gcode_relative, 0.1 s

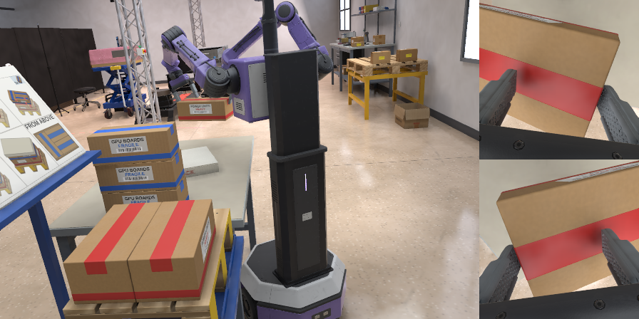R 434 108 259, 22 26 -94, 60 72 34, 94. L 548 247 262, -23 -26 -94, 60 72 -35, 94. Base. Camera -1370 749 565, 88 -35 -32, -39 -91 -9

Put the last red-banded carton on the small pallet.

T1 G91 G1 X-1.0 Y-0.6 Z16.3
T2 G91 G1 X0.6 Y-1.2 Z16.1 A0.0 B0.1 C-0.6 S94.0
